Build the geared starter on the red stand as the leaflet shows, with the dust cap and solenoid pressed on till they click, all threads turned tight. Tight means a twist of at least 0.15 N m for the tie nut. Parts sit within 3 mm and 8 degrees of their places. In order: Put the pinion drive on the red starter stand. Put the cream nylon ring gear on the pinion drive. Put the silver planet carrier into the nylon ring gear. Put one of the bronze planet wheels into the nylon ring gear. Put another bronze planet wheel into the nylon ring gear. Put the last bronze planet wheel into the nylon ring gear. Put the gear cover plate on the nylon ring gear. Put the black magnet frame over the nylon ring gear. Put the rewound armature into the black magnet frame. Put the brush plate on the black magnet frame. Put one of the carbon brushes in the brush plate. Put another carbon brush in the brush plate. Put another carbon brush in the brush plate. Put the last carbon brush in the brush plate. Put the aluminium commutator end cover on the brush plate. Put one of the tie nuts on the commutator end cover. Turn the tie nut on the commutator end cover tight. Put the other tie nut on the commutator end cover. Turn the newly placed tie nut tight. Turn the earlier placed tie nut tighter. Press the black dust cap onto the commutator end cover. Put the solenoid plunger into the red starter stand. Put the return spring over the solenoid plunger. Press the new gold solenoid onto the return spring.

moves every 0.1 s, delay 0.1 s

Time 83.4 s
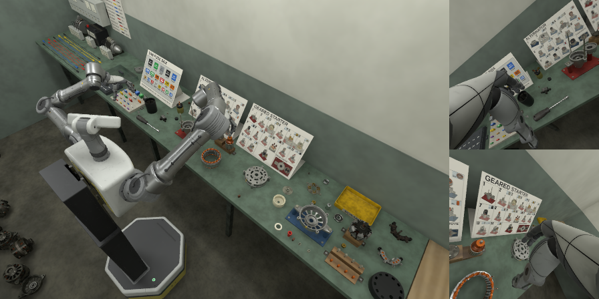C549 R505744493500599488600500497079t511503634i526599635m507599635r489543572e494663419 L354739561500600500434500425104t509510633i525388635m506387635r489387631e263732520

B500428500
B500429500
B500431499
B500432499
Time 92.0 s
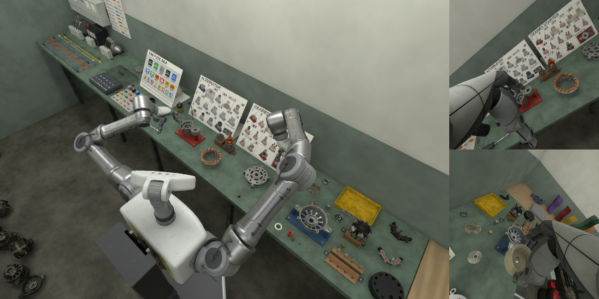C549 R577740436491599491574500433062t512509634i526587635m507588635r489547560e560672374 L428738496500600500434500425104t509510633i525388635m506387635r489387631e336733456

Rt500510499 L498500500 B500523500
Rt500509499 B500528500
Rt500509499 B500533499
Rt500509500 B500538499
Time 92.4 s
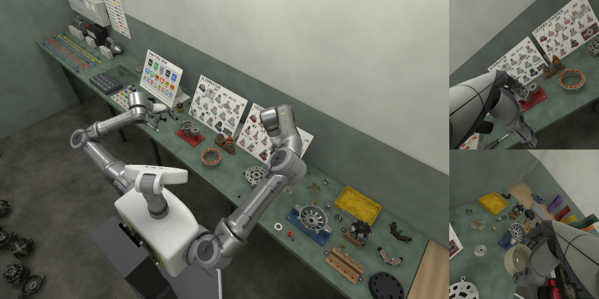C549 R570740442491599491574500433062t512510634i526587635m507588635r489547560e554672380 L421739502500600500434500425104t509510633i525388635m506387635r489387631e330733462

Rt500509500 B500542500
Rt500509500 B500546500
Rt500509500 B500550499
Rt500509500 B500553499
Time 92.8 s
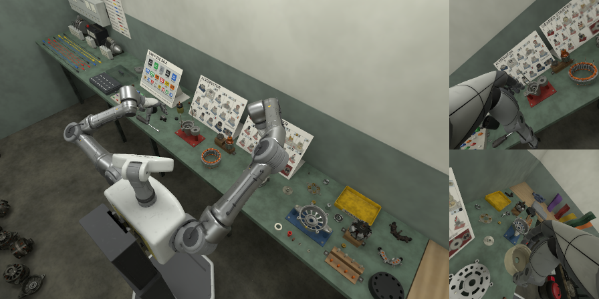C549 R556740454491599491574500433062t512510634i526587635m507588635r489547560e540672392 L407739515500600500434500425104t509510633i525388635m506387635r489387631e316733474

Rt500509500 B500556500
Rt500509500 B500559500
Rt500509500 B500561499
Rt500509500 B500563499
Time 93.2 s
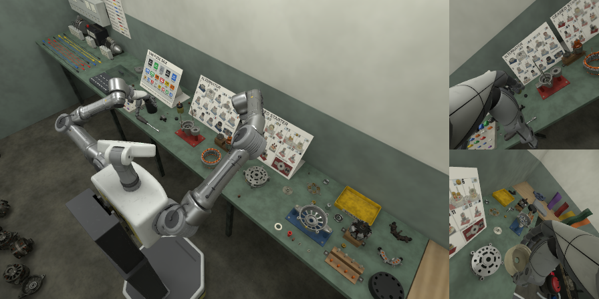C549 R538740470491599491574500433062t512509634i526587635m507588635r489547560e522672408 L389739531500600500434500425104t509510633i525388635m506387635r489387631e298733491

Rt500509500 B500565500
Rt500509499 B500566500
Rt500509499 B500567499
Rt500509500 B500566499
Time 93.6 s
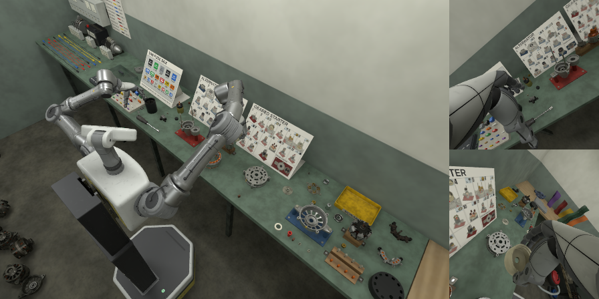C549 R517740489491599491574500433062t512510634i526587635m507588635r489547560e501672426 L368739550500600500433500425104t509510633i525388635m506387635r489387631e277733510

Rt500509500 B500565500
Rt500509500 B500565500
Rt500509500 B501564499
Rt500509500 B501563499
